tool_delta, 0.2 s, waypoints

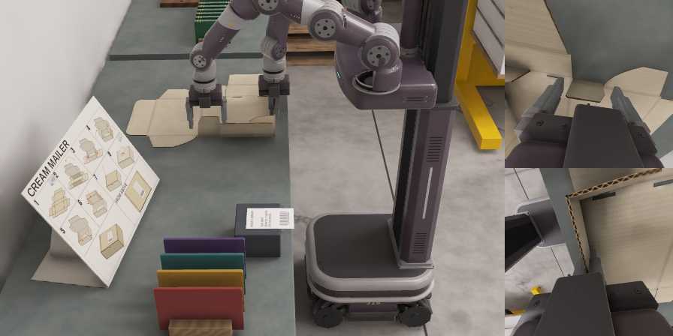R 38 1072 1792, 0 100 0, -100 0 2, 7. L -166 1047 1695, 0 100 0, -100 0 1, 90. Base. Camera 1103, -2 58 81, 100 3 0

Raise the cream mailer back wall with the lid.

R500500501500500500493 L497473492501500500504 B500500500
